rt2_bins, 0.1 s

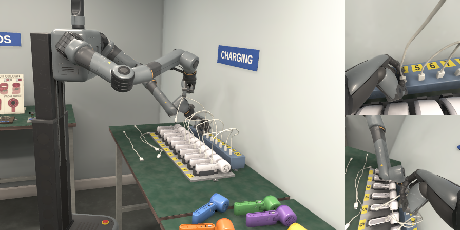R 597 3 298, -8 -2 -100, 17 99 -3, 0, tips 17 39 108, 24 50 109, 6 45 63, -14 43 56. L 718 115 67, 25 -36 -90, -80 -60 2, 0, tips 17 -34 107, 24 -53 109, 6 -45 63, -14 -42 56. Base. Camera 601 -1619 627, -4 97 -25, 100 5 5

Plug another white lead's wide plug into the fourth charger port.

0 128 128 128 128 128 128 254 128 128 128 128 128 128 128 128 128 128 128 128 128 128 128 128 128 128 255 128 129 129 128 126 128 128 128 128 128 128 128 128 128 128
